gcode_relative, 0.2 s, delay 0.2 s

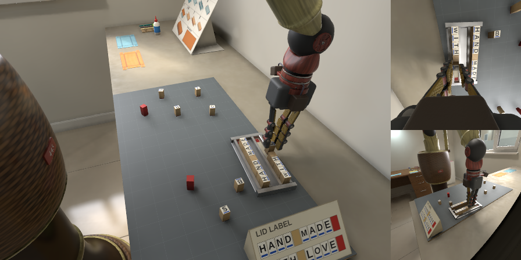R 732 13 80, -8 0 -100, -100 -2 8, 17. Camera 443 -407 522, 14 75 -65, 98 -20 -2

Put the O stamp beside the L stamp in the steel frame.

G91 G1 X0.2 Y-1.1 Z-5.8 A0.0 B0.0 C0.0 S13.5
